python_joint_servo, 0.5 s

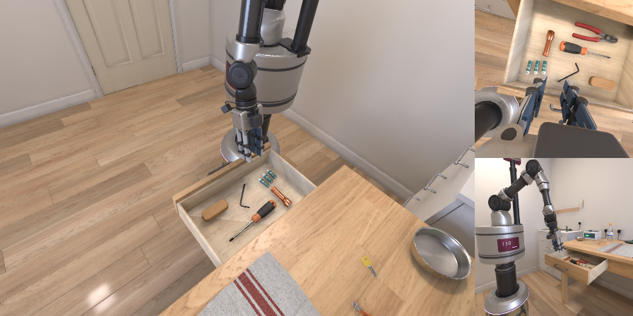R joints -37 49 119 90 14 -142, 344 316 153, 0 31 -95, 100 1 1, 36. Torso joints 56. Camera 746 669 710, -46 -48 -74, -77 63 7
arm.servo_j([-0.646, 0.859, 2.085, 1.568, 0.247, -2.478])
arm.gripper.move(0.036)
torso.move(0.056)

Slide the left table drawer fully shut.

arm.servo_j([-0.311, 0.920, 2.047, 1.308, 0.279, -2.556])
